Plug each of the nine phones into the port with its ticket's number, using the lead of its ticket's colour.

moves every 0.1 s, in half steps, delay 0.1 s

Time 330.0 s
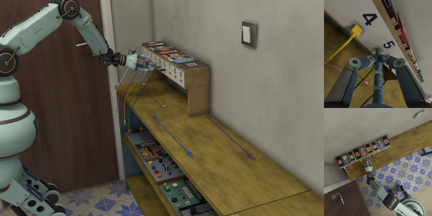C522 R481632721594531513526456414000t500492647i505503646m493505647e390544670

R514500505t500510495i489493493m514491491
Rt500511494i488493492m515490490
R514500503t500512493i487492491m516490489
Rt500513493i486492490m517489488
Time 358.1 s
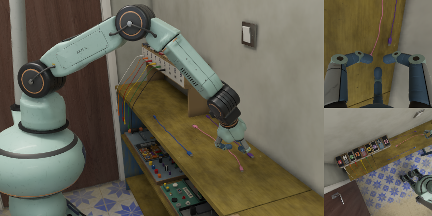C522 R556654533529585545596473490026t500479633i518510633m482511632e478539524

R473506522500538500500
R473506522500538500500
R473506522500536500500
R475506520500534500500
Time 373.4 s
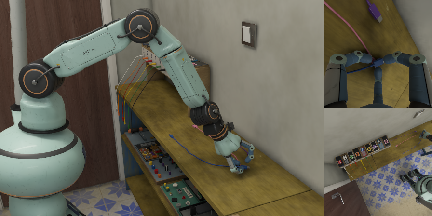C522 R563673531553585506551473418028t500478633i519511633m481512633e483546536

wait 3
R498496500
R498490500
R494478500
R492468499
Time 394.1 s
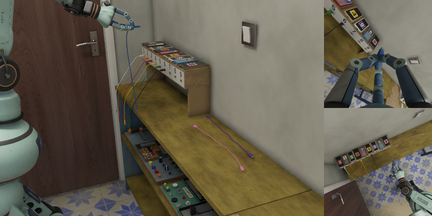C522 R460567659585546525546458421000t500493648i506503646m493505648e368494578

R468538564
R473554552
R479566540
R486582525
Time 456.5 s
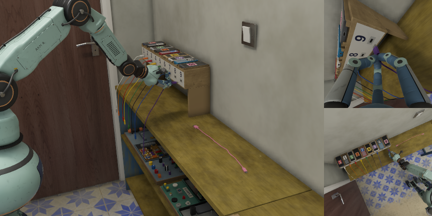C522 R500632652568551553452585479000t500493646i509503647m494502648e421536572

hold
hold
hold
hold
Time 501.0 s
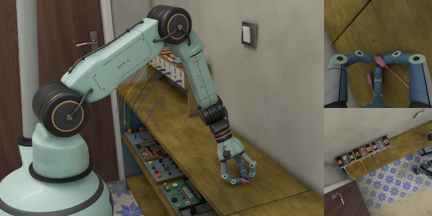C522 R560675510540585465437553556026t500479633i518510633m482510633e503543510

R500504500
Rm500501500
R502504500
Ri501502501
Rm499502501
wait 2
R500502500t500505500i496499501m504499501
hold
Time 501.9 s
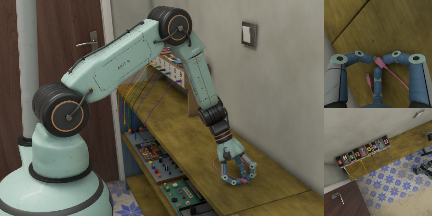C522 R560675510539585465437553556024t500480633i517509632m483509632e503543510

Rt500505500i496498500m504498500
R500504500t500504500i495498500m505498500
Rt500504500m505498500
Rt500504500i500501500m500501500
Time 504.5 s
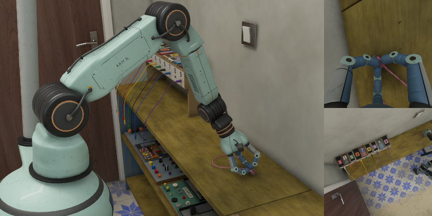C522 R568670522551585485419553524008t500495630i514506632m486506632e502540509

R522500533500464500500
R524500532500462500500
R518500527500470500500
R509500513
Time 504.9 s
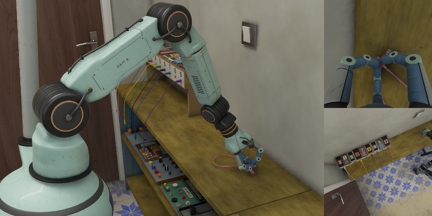C522 R572671529553585499415553501008t500495630i514506632m486506632e503541507

hold
hold
R500500500
hold
R504500506500492500500
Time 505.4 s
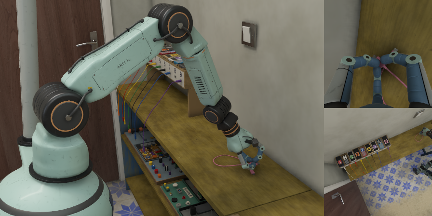C522 R573671530553585500415553499008t500495630i514506632m486506632e504541507

R509500515500482500500
R511500517500482500500
R511500513500486500500
R507500508500490500500
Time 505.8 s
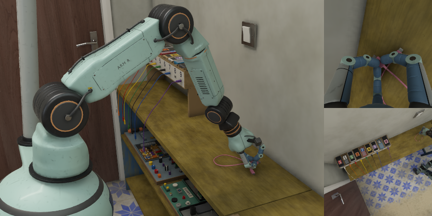C522 R575671533553585506416553490008t500495630i514506632m486506632e504542507

hold
hold
hold
hold
hold
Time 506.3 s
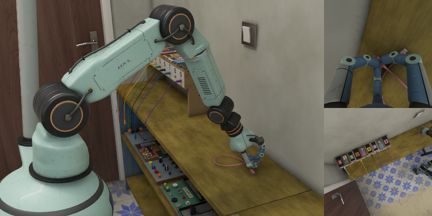C522 R575671534552585508416553487008t500495630i514506632m486506632e505542506

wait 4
R498500496500504500500
R495500490500508500500
R493502480500512500500
R490504473500516500500
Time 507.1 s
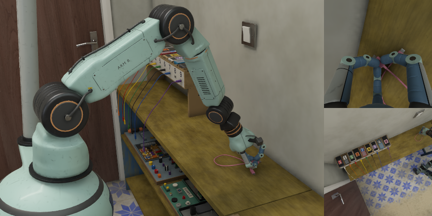C522 R574671531553585505416553492008t500495630i514506632m486506632e504541506

R490504469500520500500
R490504471500520500500
R490506477500516500500
R493508484500510500500
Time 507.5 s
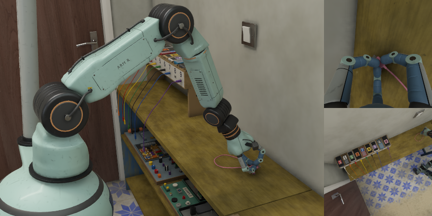C522 R572672525553585498415553504008t500495630i514506632m486506632e504541506

R497508492
R500508498
hold
hold
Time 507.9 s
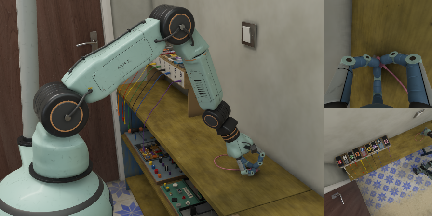C522 R572673524553585497415553505008t500495630i514506632m486506632e505542506

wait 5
Rt500499501i495499498
Rt500494502i498501499m502501499
Rt500487502i502503500m497503500
Rt500485501i505505500m495505500
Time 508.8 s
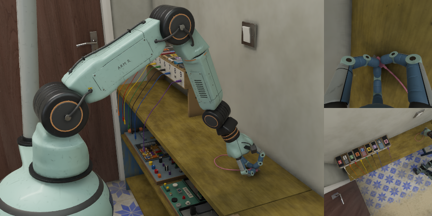C522 R572673524553585497415553505011t500491632i514507632m486507632e505542506

hold
hold
hold
hold
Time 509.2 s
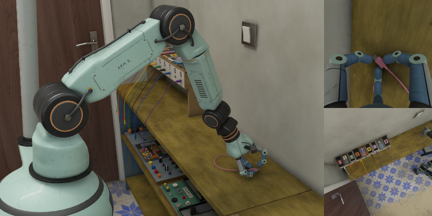C522 R572673524553585497415553505028t500478632i519511632m481511632e505542506

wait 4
R500498500
R498494500
R496488500
R494478500
R492468501
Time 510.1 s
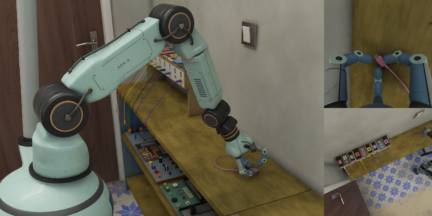C522 R571671524553585497415553505028t500478632i519511632m481511632e503539506

R488460501
R490456501
R492464499
R494478498
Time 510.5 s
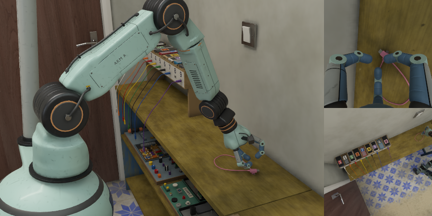C522 R569663524553585497415553505028t500478632i519511632m481511632e500532504

R498490500
hold
hold
hold
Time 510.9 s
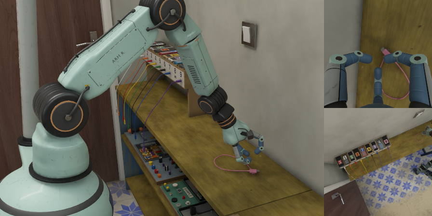C522 R569661524553585497415553505028t500478632i519511632m481511632e499531504

hold
Rt500499501i501500501m499500501
Rt500490508i508505508m491505508
Rt500473515i526515516m474515516
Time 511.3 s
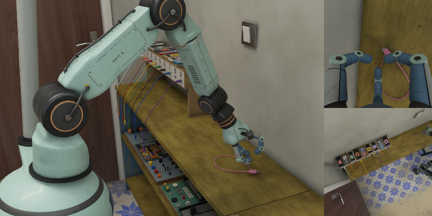C522 R569661524553585497415553505030t500477633i520511633m480511633e499531504

Rt500457514i542524514m458524514
Rt500455506i540523505m460523505
Ri526515498m473516498
Rt500483497i513508497
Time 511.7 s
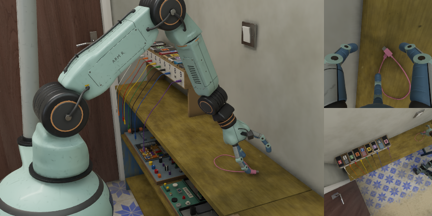C522 R569661524553585497415553505128t500429649i563536649m437536649e499531504

hold
Rt500497499
hold
Rt500509501i492495501m507496500
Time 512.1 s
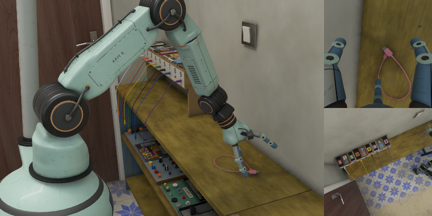C522 R569661524553585497415553505142t500418646i571541646m429541647e499531504

R498500500t500513500i489494500m510494500
R498500500500500498500t500512500i490494500m509494500
R496500500500500496500t500508499i491495499m509495499
R494500502500500496500t500505500i491494500m509495500
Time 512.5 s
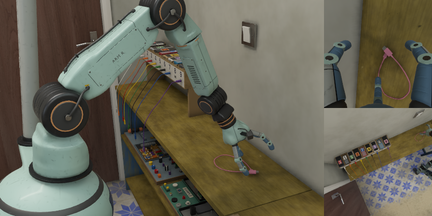C522 R569661524554584497416554505122t500431647i560535647m440535647e499531504

R492500503500500494500t500504500i490494500m509495500
R492500501500500494500t500505500i490494500m510494500
R490502501500500494500t500507500i490494500m510494500
R492500503499502492500t500508500i490494500m510494500
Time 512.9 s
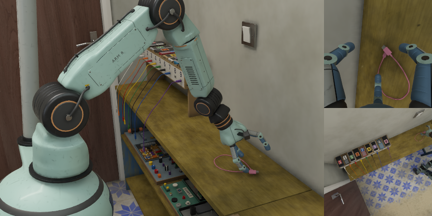C522 R567661525557582497418557505099t500438647i548527647m452528647e498531505

R490502503499500492500t500509500i490494500m510494500
R490502501499500492500t500508500i490494500m510494500
R490500501500500494500t500508500i489494500m510494500
R490500503500500494500t500509500i489494500m511494500
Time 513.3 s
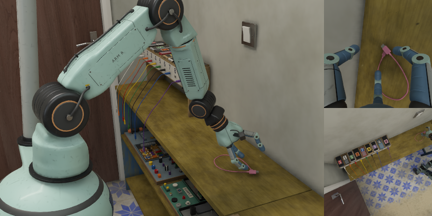C522 R565661525562579496422562505074t500449647i536520647m464521647e497531507

R492500503499500492500t500512500i489494500m511494500
R492502503499500492500t500512500i489494500m511494500
R490502501499500492500t500512500i490494500m511494500
R490500501499500492500t500513500i495497500m505497500
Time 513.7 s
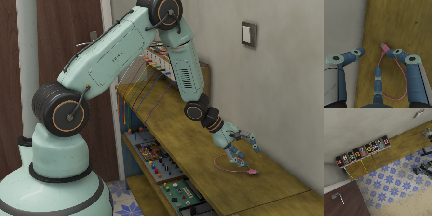C522 R563661525566575496425566504045t500463647i523513647m476514647e497532509

R490500503500500494500t500513500i496498500m504497500
R490502503500500494500t500504500i497498499m503498499
R492502501499500492500t500507496i488493494m513493494
R492500501499500492500t500503499i499499499m502499499
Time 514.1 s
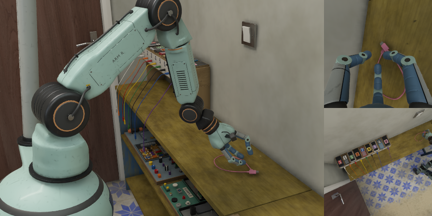C522 R561661526570572496429570504028t500475647i517510646m482510647e496533511

R490500503500500494500t500508498i493496497m507496497
R490502503500500494500t500512496i489494494m511493494
R492502503499500492500t500498501i505503502m495503502
R492500501499500492500t500496503
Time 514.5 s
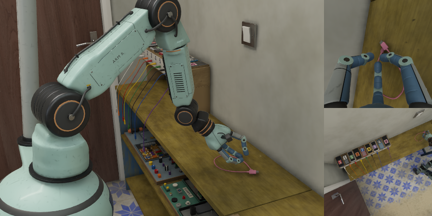C522 R560661526573568495432574504004t500486643i507504641m493504642e496534513

R490500501501500492500
R490502503499500492500
R490502503499500492500
R492500501500500494500
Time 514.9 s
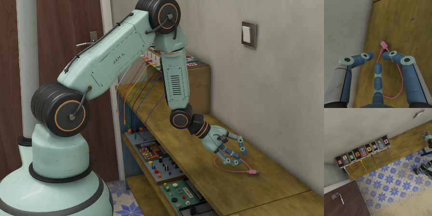C522 R558661527577563495437577504024t500480647i517510646m483510646e495536515

R492500501500500494500
R490502503499500492500
R490502503499500492500
R492502501500500494500
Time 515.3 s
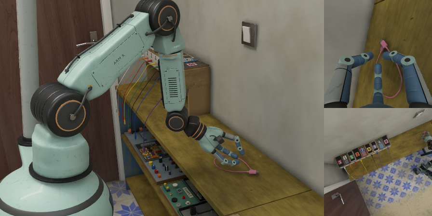C522 R556661527581559495441581503025t500480647i518510646m483510646e495538517

R494504500500500496500
R496504500500500496500
R496506500
R498508500500500498500
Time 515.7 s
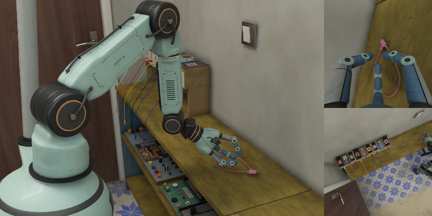C522 R555662527582556495444583503025t500480647i518510646m483510646e495540519

R500508502
R500506502
R500508500
R500508500
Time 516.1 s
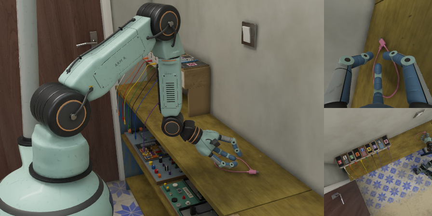C522 R555663527583556495444583503025t500480647i518510646m483510646e496542519

R500508500
R500508500
R500506500
R500504500
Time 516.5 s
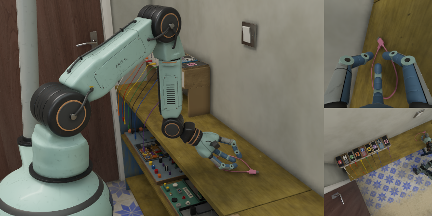C522 R555665527583556495444583503025t500480647i518510646m483510646e496543520

hold
R500502500
hold
hold
R508504495500506500500
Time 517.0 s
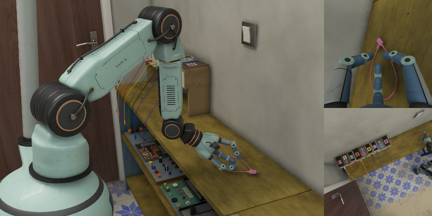C522 R555666527583556495444583503025t500480647i518510646m483510646e496544520

R515508491500514500500
R527512484500520500500
R533516482500524500500
R531518484500520500500
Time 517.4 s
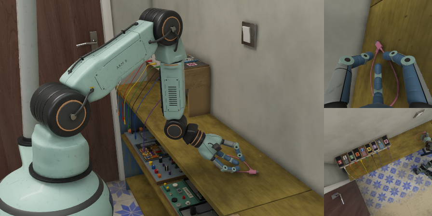C522 R559668524582556486445583509025t500480647i518510646m483510646e498547521

R521516489500512500500
R514512493
R508508497
R504504500
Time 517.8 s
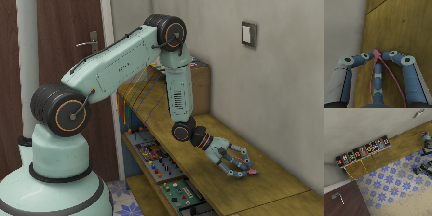C522 R563671522580556480446583513025t500480647i518510646m483510646e500550520

hold
hold
R506504500t500505500i496498500m504498500
R510506501
R508506501t500505500m504498500
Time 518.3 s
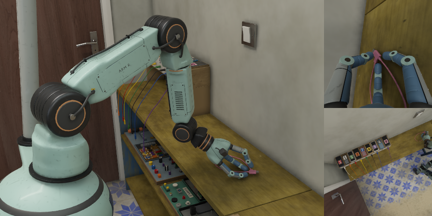C522 R564672522581556480446583513021t500482647i516509646m484509646e501551520

R502506500t500505500i496498500m504498500
R500506500t500505500m503498501
R500506500t500505500i496499501m504499501
Rt500505500i496499501m504499501
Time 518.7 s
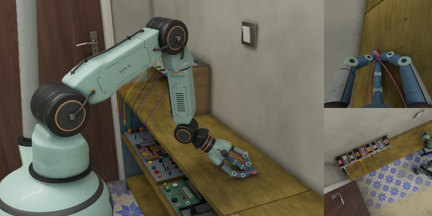C522 R565672522581556480446583513009t500489647i512505646m488505646e501552520

Rt500505500i496499501m505499500
Rt500502499i498501499m503500499
Rt500505497i494498496m507498496
Rt500506496i493498495m508497495
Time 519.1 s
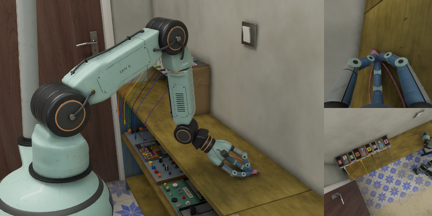C522 R565673522581556480446583513004t500491647i510504647m491504647e501552520

Rt500507497i492497497m508497496
Ri493497497
hold
hold
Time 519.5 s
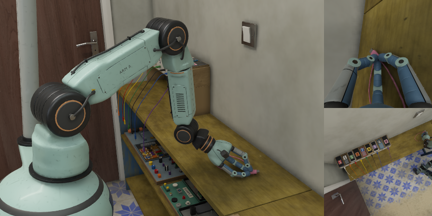C522 R565673522581556480446583513002t500492647i509504646m492504646e501552520

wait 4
R502498500
R502494500
R500490500
R500484500
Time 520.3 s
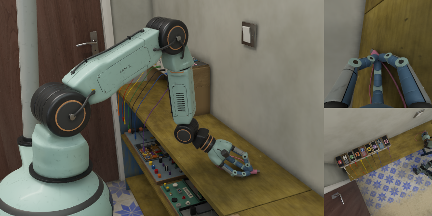C522 R565672522581556480446583513002t500493647i509504646m492504647e501551520

R500476500
R500468500
R500460500
R500458500
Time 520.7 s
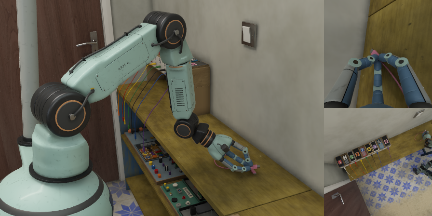C522 R565665522581556480446583513002t500493647i509504646m492504647e499545518

R498474500
R500492500
hold
hold
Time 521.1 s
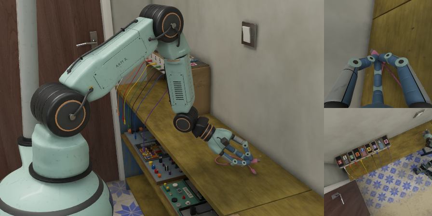C522 R565662522581556480446583513002t500493647i509504646m492504647e498542517

R500506502500498500500
R502512504500494500500
R507522508500488500500
R509530507500486500500
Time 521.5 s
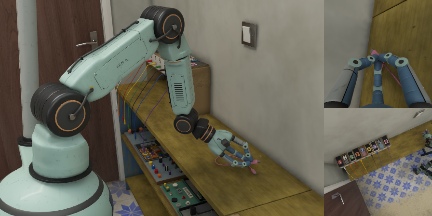C522 R565664523581556484445583511002t500493647i509504646m492504647e499544518

R507532508500486500500
R505528508500488500500
R502524504
R500518502
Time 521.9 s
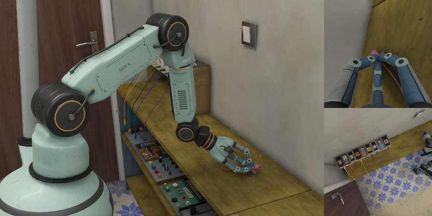C522 R567670525582556490445583507002t500493647i509504646m492504647e502550518

R500512500500498500500
R500506500
hold
hold
